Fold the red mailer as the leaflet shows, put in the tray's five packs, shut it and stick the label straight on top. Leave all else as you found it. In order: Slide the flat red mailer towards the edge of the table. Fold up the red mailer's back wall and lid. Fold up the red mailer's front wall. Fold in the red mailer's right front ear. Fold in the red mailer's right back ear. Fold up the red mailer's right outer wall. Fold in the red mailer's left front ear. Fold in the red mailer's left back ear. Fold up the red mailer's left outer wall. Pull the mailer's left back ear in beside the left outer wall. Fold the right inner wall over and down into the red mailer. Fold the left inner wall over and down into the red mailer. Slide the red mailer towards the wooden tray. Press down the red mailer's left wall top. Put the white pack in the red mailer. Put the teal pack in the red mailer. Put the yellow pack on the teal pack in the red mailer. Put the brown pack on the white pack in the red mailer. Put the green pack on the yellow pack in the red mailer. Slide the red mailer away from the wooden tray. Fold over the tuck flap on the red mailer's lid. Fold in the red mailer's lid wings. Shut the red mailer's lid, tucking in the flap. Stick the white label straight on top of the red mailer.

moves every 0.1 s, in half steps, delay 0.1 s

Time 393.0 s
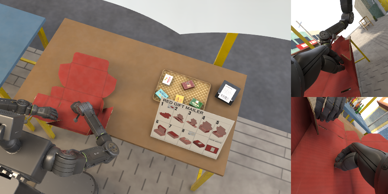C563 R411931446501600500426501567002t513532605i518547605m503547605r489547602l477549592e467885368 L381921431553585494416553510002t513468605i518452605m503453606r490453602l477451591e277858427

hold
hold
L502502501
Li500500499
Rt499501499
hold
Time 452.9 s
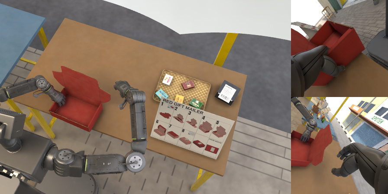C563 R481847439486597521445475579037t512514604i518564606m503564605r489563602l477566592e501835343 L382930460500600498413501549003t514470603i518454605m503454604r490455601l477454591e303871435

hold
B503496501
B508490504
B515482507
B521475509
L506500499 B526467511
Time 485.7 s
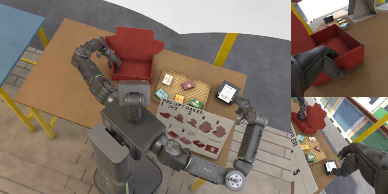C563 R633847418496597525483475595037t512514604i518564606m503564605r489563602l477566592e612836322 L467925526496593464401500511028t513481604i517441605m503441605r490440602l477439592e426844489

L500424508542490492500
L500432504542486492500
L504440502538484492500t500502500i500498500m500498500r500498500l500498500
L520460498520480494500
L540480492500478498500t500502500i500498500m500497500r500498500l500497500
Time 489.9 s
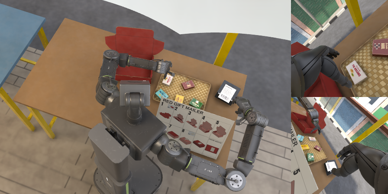C563 R633847418496597525483475595037t512514604i518564606m503564605r489563602l477566592e612835322 L555908509507600497459500409081t512510603i518411604m504410605r490410602l477414587e466858496

hold
L504526494
L510554490500498500500
L512576486
L512580488
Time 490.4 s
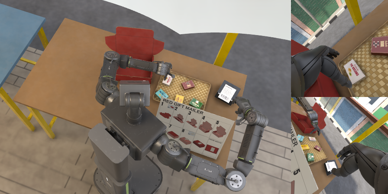C563 R633847418496597525483475595037t512514604i518564606m503564605r489563602l477566592e612835322 L556913508506600497459500409081t512511603i518411604m504410605r490410602l477414587e467860495

L506582490
L502578494500500500500e518530484
L498560496
L498536500t500495501i500502501m500503500r500503500l500502501
L498516500i500504501m500505500r500505500
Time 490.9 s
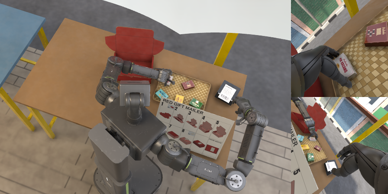C563 R633847418496597525483475595037t512514604i518564606m503564605r489563602l477566592e612836322 L558929506506600497460500409081t512510603i518411604m504410605r490410602l477413586e471867492

L498506500t500495501i500501500m500501500
Lt500491502i500502501m500501501r500504500l500501501
Lt500499501m500502500r500501500l499499499
L498500500t500499500i500498499r500503500l500503501
Lm500504500r500505500l500501501
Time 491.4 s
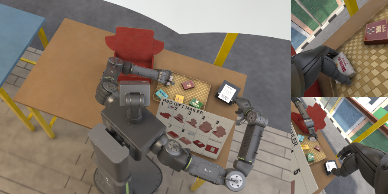C563 R633847418496597525483475595037t512514604i518564606m503564605r489563602l477566592e612836322 L558930506506600497459500409079t512506605i518414605m504415605r490416602l477417588e471868491

Lt501500500m500505500r500505500l500503502
Lt500501500m500505500r500501500l500507503
Lm500505500l500502501
Lm500501500l500504501
L498494498t500490502i500507502m500501500r500502500l500498499
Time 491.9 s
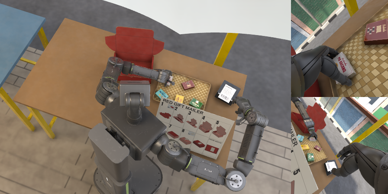C563 R633847418496597525483475595037t512514604i518564606m503564605r489563602l477566592e612836322 L558931507506600497459500409079t513507604i518413605m504420605r490419602l477423591e471868491

L498466500t500481502i500511502m500504500r500503500
L498432500t501475502i500514502m500507500r500504501
L498406500t500479502i500510502m500508500r500505501
L498404498t499480501m500509500r500506501l500501500
L498430498r500505500e500470514
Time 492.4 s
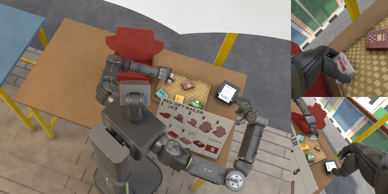C563 R633847418496597525483475595037t512514604i518564606m503564605r489563602l477566592e612836322 L558920507507600497460500409071t514502605i518418606m503419605r489419602l477421590e470865493

Li500510501
L498488500
hold
hold
L458476510498496486500
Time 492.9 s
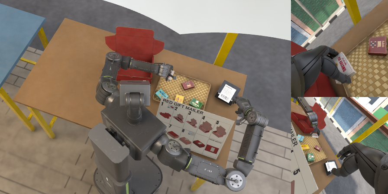C563 R633847418496597525483475595037t512514604i518564606m503564605r489563602l477566592e612835322 L558913506506600497460500409071t513503605i518419606m503420605r489420602l477423590e469861495

L420454520496490470500
L388438527494486462500
L380436529494486462500
L382434531494486468500
L384436531494486474500t498479501r501505501
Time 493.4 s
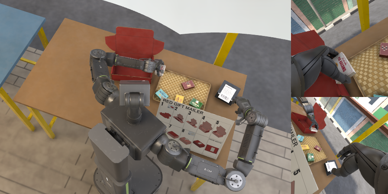C563 R633847418496597525483475595037t512514604i518564606m503564605r489563602l477566592e612835322 L541903511527596496467505406071t513503605i518419606m503420605r489420602l477422590e448855495

L386444529494486484500
L384458529494486494500
L382482529494486506500
L380506531496484514500
L378524531498484524500
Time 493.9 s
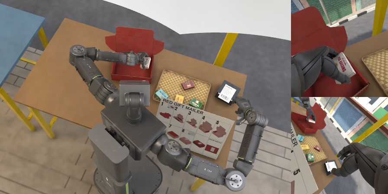C563 R633847418496597525483475595037t512514604i518564606m503564605r489563602l477566592e612836322 L516894518535594495478504403071t512503605i518419606m503419605r490419602l477422590e424838488

L378530531500484532500
L380530531502484540500
L386532529502484542500
L420554522502490530500
L458578510
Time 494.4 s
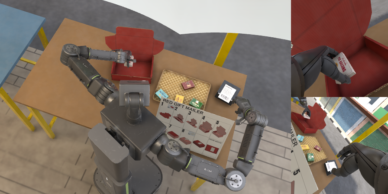C563 R633847418496597525483475595037t512514604i518564606m503564605r489563602l477566592e612836322 L490901525511599498489500401071t512503605i518419606m503419605r490419602l477422590e415828483

L488596502500498506500
L498602498
L500602498
L498598498
L498576498502500500500
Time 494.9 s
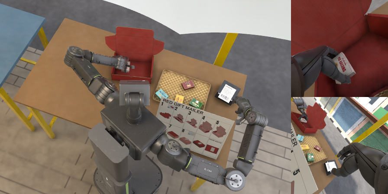C563 R633847418496597525483475595037t512514604i518564606m503564605r489563602l477566592e612836322 L487922526507600498491499400071t512503605i518419606m503419605r490419602l477422590e419836485

L498552496
L500524496
hold
L500500498
hold
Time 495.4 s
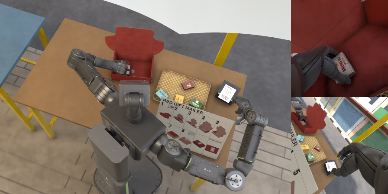C563 R633847418496597525483475595037t512514604i518564606m503564605r489563602l477566592e612836322 L487931526507600499490500400071t513502605i518419606m503419605r490419602l477422590e422843486

hold
Lt500490501i499504501m501504500r500502500
Lt500499500i500500501m500500501r500499500
Lt500501500i500499500m500499500l500499500
Lt500501500i500499500m500498500r500498500l500498500
Lt500501500r500498500l500498499
Lt500501500i500499500m500497500r500497500l500498499
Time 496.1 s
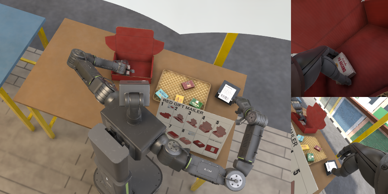C563 R633847418496597525483475595037t512514604i518564606m503564605r489563602l477566592e612836322 L487931526507600499491500400077t513506604i517415606m503418606r490418602l477421590e422843486

Lt500502500i501498500m500497500r500497500l500497499
hold
Li501499500
Lt500499500
L498480498i500498499
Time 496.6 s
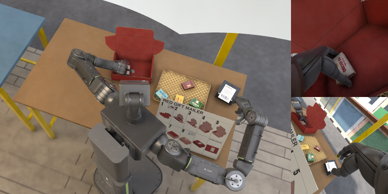C563 R633847418496597525483475595037t512514604i518564606m503564605r489563602l477566592e612836322 L487931526507600499490500400081t513508604i518414605m503414606r489414602l477418589e422843486

L498448498i499500500
L500416500m500498500r500497500l500498499
L500400500t500501500l500496498
L498396498i500499500l500494497
L498394498t500501500
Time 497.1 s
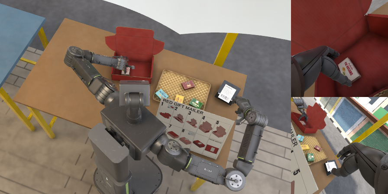C563 R633847418496597525483475595037t512514604i518564606m503564605r489563602l477566592e612836322 L487917526507600499491500400081t512508604i517413605m503413606r489412602l477416588e419837485

L516406486500508500500t500497501i501500500m500499500r500503500l500501500
L546424462502522498500t500491502i500503501m500501500
L574442442506536498500t500498500i500501500r500501500l499500500
L590452431508542496500t500498500i500503500m500504500r500504500l500501501
L594456427508544496500t500498499i500502499l500505503
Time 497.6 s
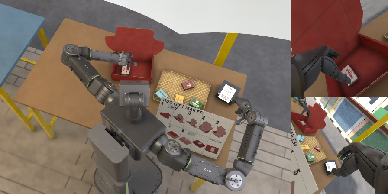C563 R633847418496597525483475595037t512514604i518564606m503564605r489563602l477566592e612836322 L495900519507600500477502403076t513503605i518417606m503413606r489414602l476414587e416829484

L594456427508544494500t500496500i500500499m500504500r500504500
L592466427506542494500t500496500i500503499m500504500r500504500e538538524
L592482427504540494500m500504500r500504500l500503501e548544528
L592506429500536498500i500494499m500504500r500503500e562552534
L590530429496534502500t500498500i500494499m500500499e576564532
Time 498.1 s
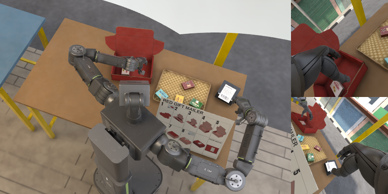C563 R633847418496597525483475595037t512514604i518564606m503564605r489563602l477566592e612836322 L516893504511599503449508415065t513499605i517423606m503420606r490421602l476421590e423837488

L590546431494530504500t500491500i500501500m500501500
L590552431494530506500t500500499i500504499m500502500
L590554431494528506500t500499500i500498499m500502500
L592554431494526506500t500493500i500499499m500504499
L574544442496520506500t500503500i500498499m500501500
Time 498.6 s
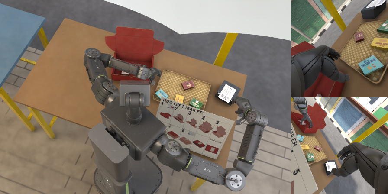C563 R633847418496597525483475595037t512514604i518564606m503564605r489563602l477566592e612836322 L536903489507600497430502428062t513496604i517420606m503422605r490422602l476422590e441852494

L546526464i500501499
L516508484i500502499
hold
hold
hold
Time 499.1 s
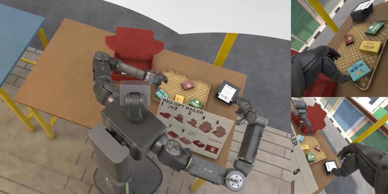C563 R633847418496597525483475595037t512514604i518564606m503564605r489563602l477566592e612836322 L544908483504600495426500433063t512498604i517422605m503423605r490422602l476422590e452860494

L504526492500502500500
L508554482
L512576476498502498500
L510580478e516538482
L506582484e514534482
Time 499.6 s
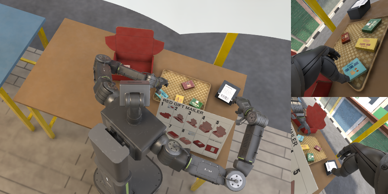C563 R634847418496597525483475595037t512514604i518564606m503564605r489563602l477566592e612836322 L546917481504600494425499434063t512499604i517422605m503423605r490422602l476422590e453863492

L502580492
L498560496
L498538500t500497500i500504500m500503500r500502500l501504501
L498516500t500496500i500502500m500501500r500505500
Lt500489501i500506501m500503500
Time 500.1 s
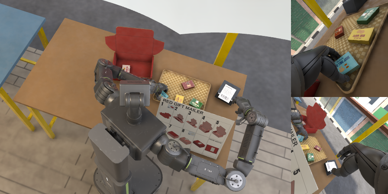C563 R633847418496597525483475595037t512514604i518564606m503564605r489563602l477566592e612836322 L546930479505600494425500434060t513497604i517425605m503425605r490423602l477424591e455869489

Lt500498500i500502500m500501500
L498500500t500492500i500506500m500503500
Lt501487499i500508500m500505500r500506500l500505500
Lt501480497i500512499m500507499
Lr500502500
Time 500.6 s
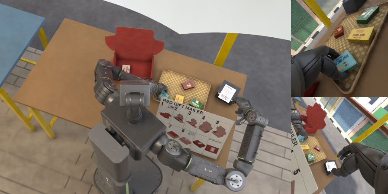C563 R633847418496597525483475595037t512514604i518564606m503564605r489563602l477566592e612836322 L546931479505600494425500434048t513489605i517429606m504428605r490428602l477429591e455870489

Lt501479496i500514498m500507499r500502500l500504500
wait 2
L498480498i500513499
L498448498
L498418498
L498402500
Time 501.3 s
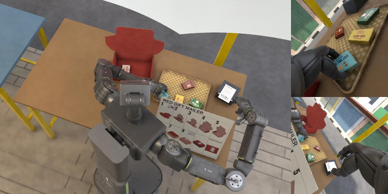C563 R633847418496597525483475595037t512514604i518564606m503564605r489563602l477566592e612836322 L546928479505600494425500434047t513489605i518430605m503429605r489429603l477434591e455869489

L498416500
L498448500e504476514
L498478500
hold
hold
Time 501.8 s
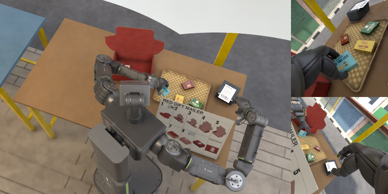C563 R633847418496597525483475595037t512514604i518564606m503564605r489563602l477566592e612836322 L546913479505600494425500434047t513489605i518430605m503429605r489429603l477434591e455863493

hold
L474474526502490496500
L452448552502480494500
L432430574504470492500
L428424578504468490500
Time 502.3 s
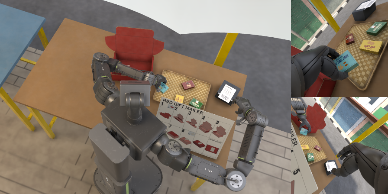C563 R634847418496597525483475595037t512514604i518564606m503564605r489563602l477566592e612836322 L542908484507600495430502429047t513489605i518430605m503429605r489429603l477434591e451861493

L428424578506466490500t499480496r501503499
L428430578506466492500
L428454582504462498500
L425482584500460502500
L436504574496462504500
